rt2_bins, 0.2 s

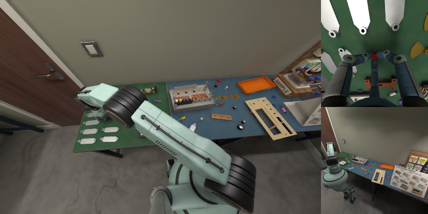R 377 548 26, -1 -1 -100, 81 -59 0, 11, tips 0 -13 146, 13 7 146, -10 6 145. Base. Head -5 60. Camera 35 204 713, 50 -4 -87, -9 -100 0

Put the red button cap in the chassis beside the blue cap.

0 129 119 141 128 128 128 255 128 128 128 128 128 128 128 128 128 128 128 128 128 128
